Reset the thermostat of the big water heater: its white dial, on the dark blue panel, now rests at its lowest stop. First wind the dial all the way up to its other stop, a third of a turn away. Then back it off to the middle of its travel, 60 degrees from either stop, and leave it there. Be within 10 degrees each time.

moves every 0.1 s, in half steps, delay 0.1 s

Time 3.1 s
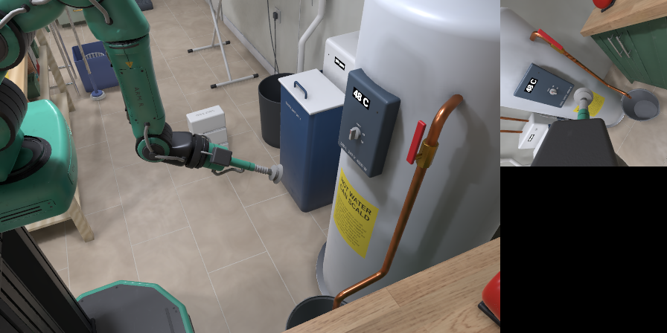C544 R508649403589545512478563426040e437538392

R542522558481472467500
R544522560482474466500
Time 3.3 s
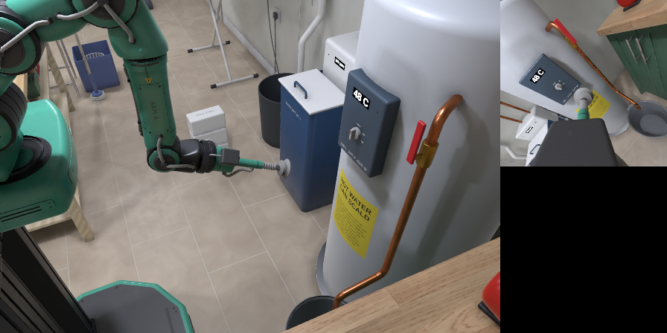C544 R513652409592535519494558419040e443546395

R545522561481476464500
R544522560481478464500
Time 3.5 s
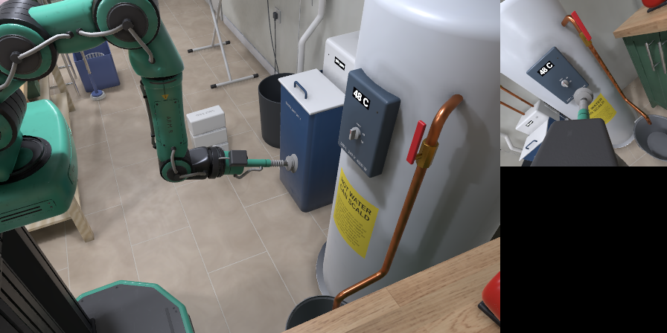C544 R518654416594525525509552415040e448556398

R540522555483482467500
R536520551485484469500
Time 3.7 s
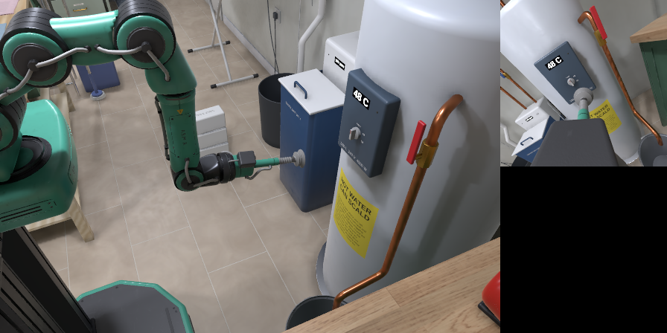C544 R523657423594514531523543413040e452566400

R529514541487488475500
R521510529492490481500
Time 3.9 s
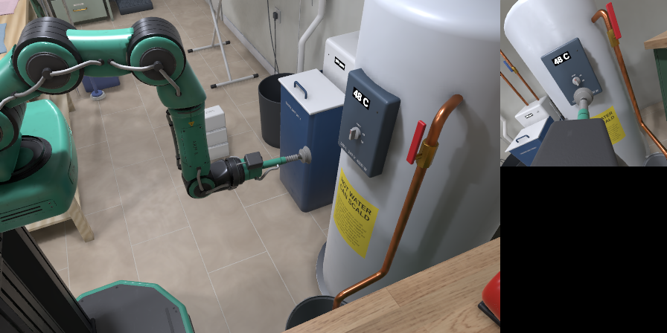C544 R527659428593506536532535412040e454575402

R512506518496494488500
hold
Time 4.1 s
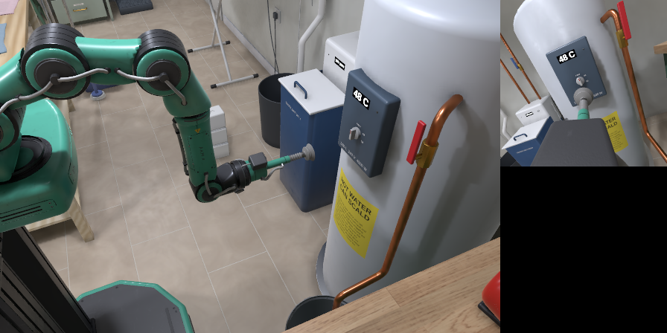C544 R529660431592500539537531412040e455581403

R500498500499500498500
hold
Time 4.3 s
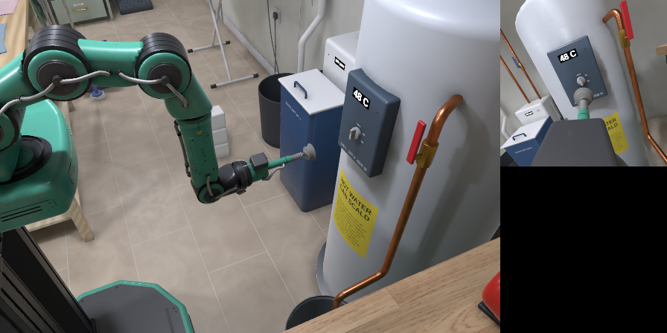C544 R529661432592500539537529412040e455582403

hold
R515498506
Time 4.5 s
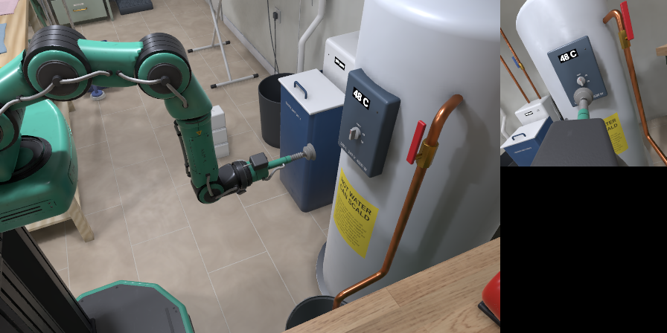C544 R529661432592500539537529412040e455582403

R538496518
R560494529
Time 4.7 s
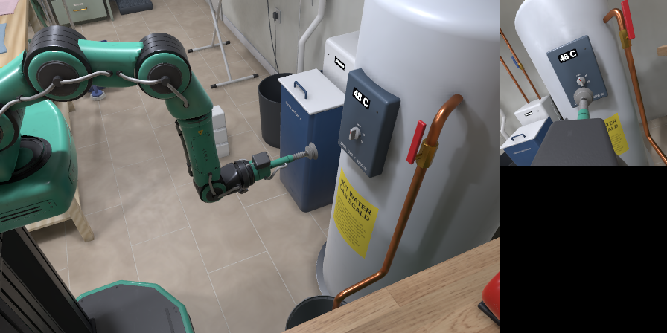C544 R532660433592500539537529412040e455583403

R573494536
R579494539
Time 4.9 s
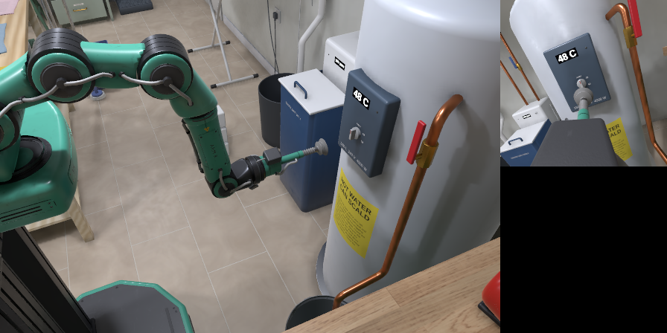C544 R540660437592499539537529412040e455584404

R577494540
R568494532500502503500
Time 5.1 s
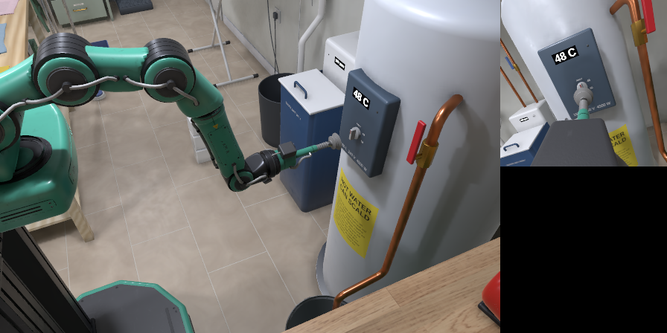C544 R549659442592499539537529412040e456586406

R556496524
R542496517
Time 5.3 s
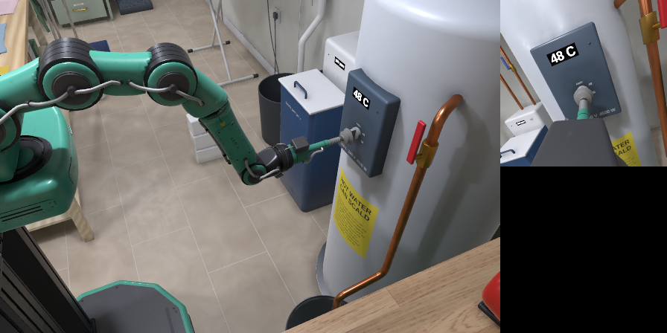C544 R556659445592500538536529412040e456589407

R533498512500500500500
R529494510
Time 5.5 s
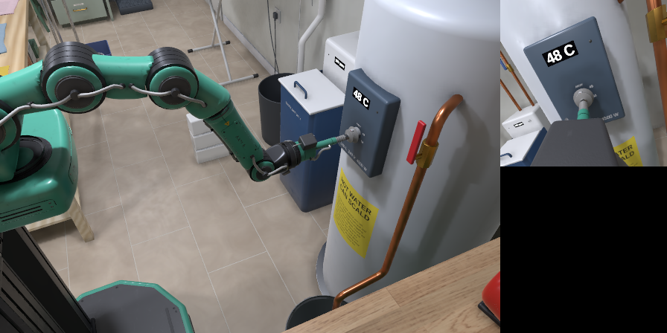C544 R560659447593500538536529412040e456591408

R525494508
R522492508
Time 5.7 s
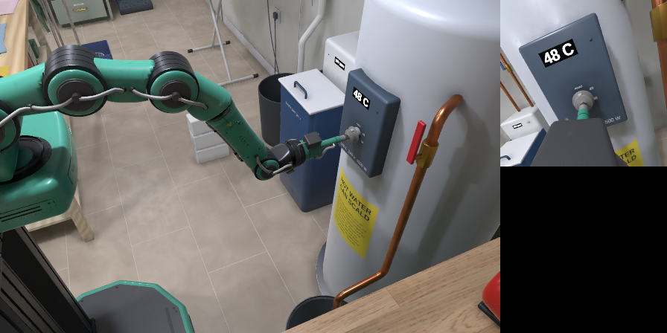C544 R563659448593500538536529412040e456594408

R519490508
R520490509
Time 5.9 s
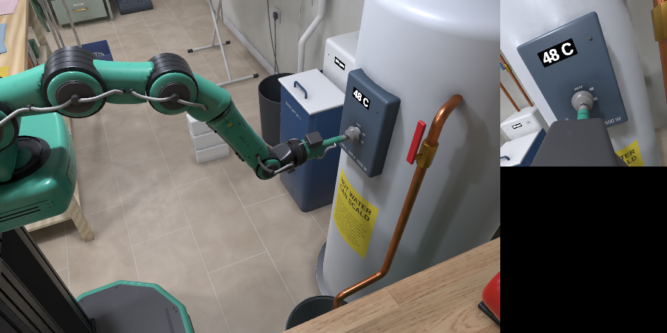C544 R563659448593501538536529411040e456595408

hold
R519490508
hold
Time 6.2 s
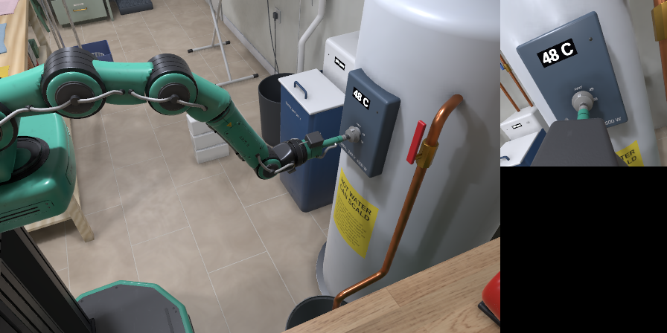C544 R563659448593501538536529411040e456595408

hold
R516490507
R512490505
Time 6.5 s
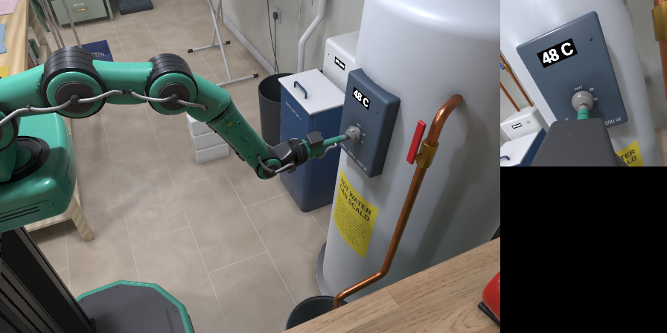C544 R563659448592501538536529411040e456595408

R509490505513500503500
R511490504530500512500
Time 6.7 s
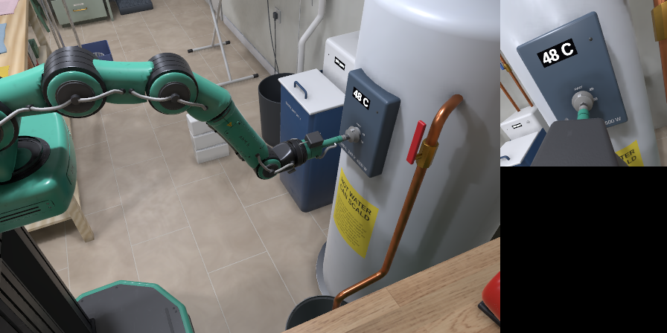C544 R563659448592501538536530412040e456594408

R512490505552500519500
R511490504571500527500
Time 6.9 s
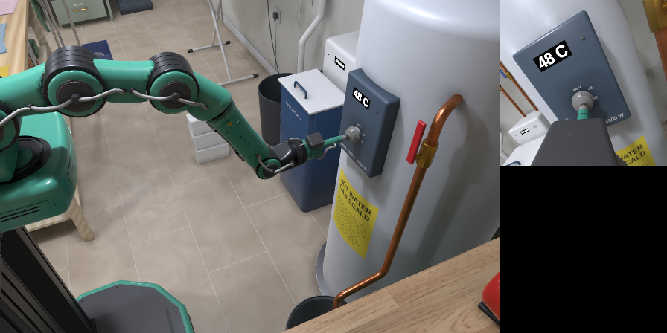C544 R563659448592501538534545417040e457594408

R511490504585500534500
R513490503593500538500
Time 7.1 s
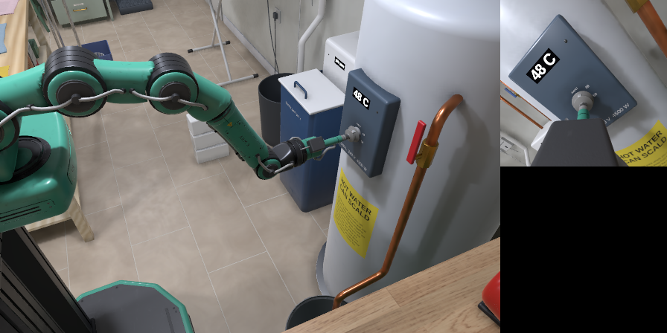C544 R563659448592501538527569433040e456594408

R513490503597500540500
R513490503597500540500
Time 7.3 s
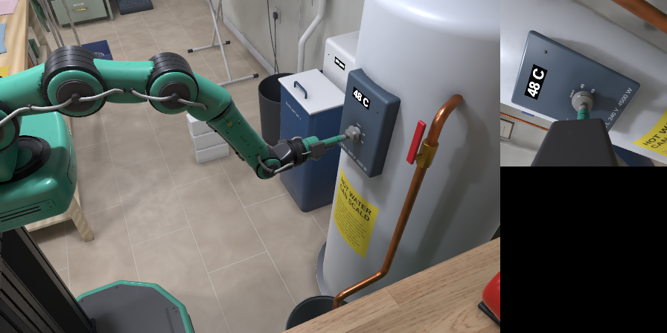C544 R563659448592501538515591462040e456594408

R511490501597500540500
R511490501596502538500
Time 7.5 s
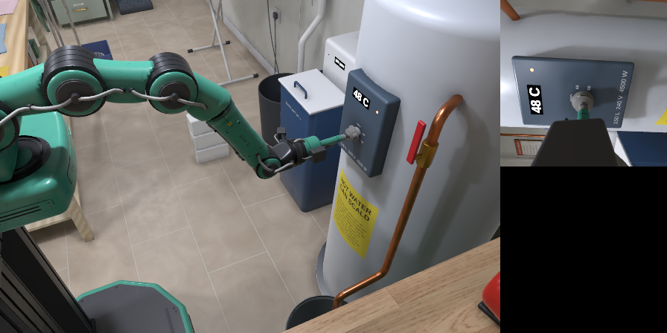C544 R563659449592501538500600497040e456594408

R513492500589502536500
R513492500583500533500
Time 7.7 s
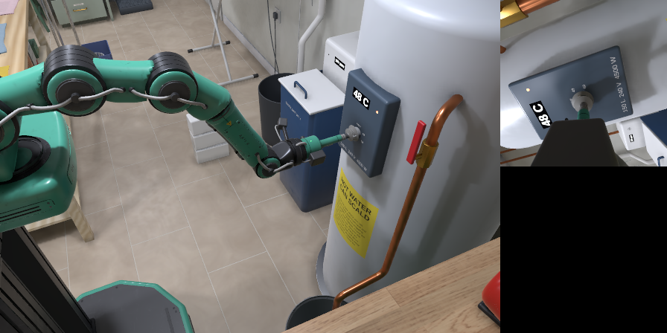C544 R563659449593501538487594531040e456594408

R513492500571500527500
R512494498557500523500
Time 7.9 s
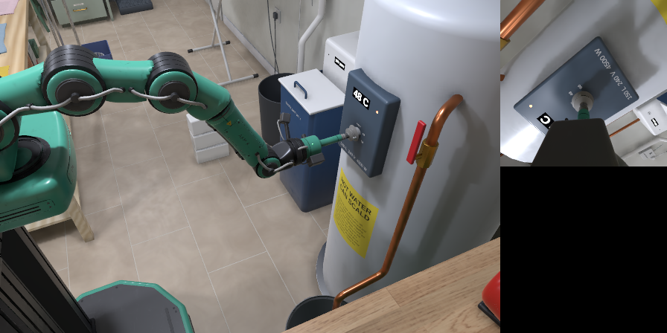C544 R563659449593500538477580556040e456594408

R513494500542500517500
R514494499530500512500
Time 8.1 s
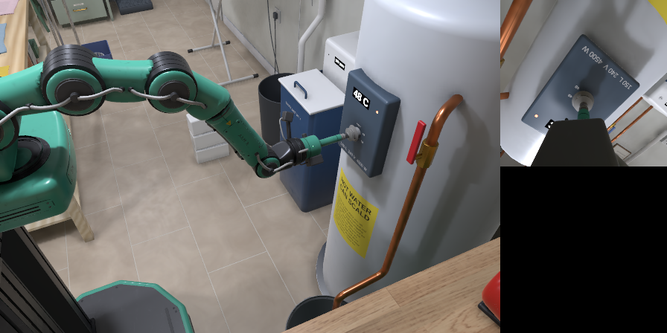C544 R563658449593501538471566570040e456594408

R514496499521500506500
hold
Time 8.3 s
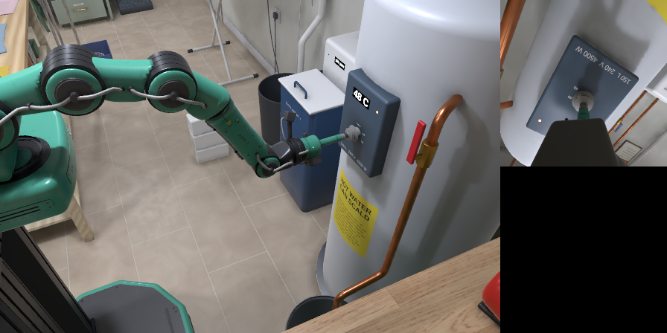C544 R563659449593501538469558575040e456594408

hold
R514494501482500491500
